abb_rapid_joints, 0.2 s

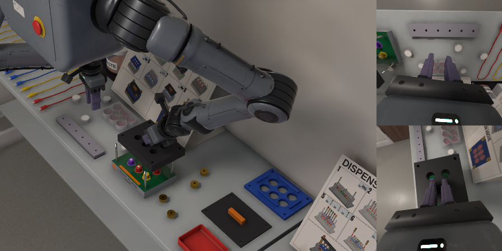R joints 55 38 -126 108 -3 -14 -139, 232 -25 151, 0 65 -76, 100 0 0, 16. L joints -39 1 -3 118 6 -80 -13, 201 238 131, 0 0 -100, 17 99 0, 29. Torso joints 728. Base. Camera -609 -1149 1381, 51 58 -64, 77 -63 4
T_ROB_R: MoveAbsJ [55.0,38.2,-125.7,108.0,-2.6,-14.5,-139.0], vmax, fine, tool0;
T_ROB_R: g_MoveTo 15.7;
T_ROB_L: MoveAbsJ [-38.7,0.9,-2.9,118.2,5.9,-79.7,-12.7], vmax, fine, tool0;
T_ROB_L: g_MoveTo 28.6;
Set_torso [727.8];
Set_base [0.0,0.0,0.0];

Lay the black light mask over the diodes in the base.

T_ROB_R: MoveAbsJ [54.1,36.4,-127.1,108.5,-0.5,-16.6,-139.0], vmax, fine, tool0;
T_ROB_R: g_MoveTo 0.0;
Set_base [-0.2,0.1,0.0];
